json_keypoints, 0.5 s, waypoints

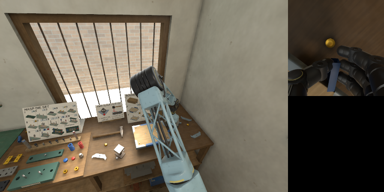R 644 -206 70, -8 -9 -99, -70 -70 12, 8, tips 0 -16 175, 30 10 176, 0 15 178, -30 12 177. Base. Head -12 33. Camera 27 184 869, 82 -18 -55, -21 -98 0
{"arm": {"points": [652.9, -194.4, 188.7, 653.3, -195.9, 67.9, 633.7, -215.6, 71.3], "thumb": [0.0, -15.8, 175.3], "index": [30.3, 10.0, 176.3], "middle": [0.0, 15.5, 178.2], "ring": [-30.3, 12.1, 177.5]}, "base": [0.0, 0.0, 0.000], "head": [-0.212, 0.584]}

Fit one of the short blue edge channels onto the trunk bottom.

{"arm": {"points": [660.0, -187.6, 188.1, 650.7, -197.3, 68.4, 636.8, -211.2, 72.3], "thumb": [0.0, -11.8, 174.3], "index": [30.3, 9.8, 176.4], "middle": [0.0, 6.9, 175.1], "ring": [-30.3, 9.4, 176.3]}, "base": [0.1, 0.0, 0.000]}
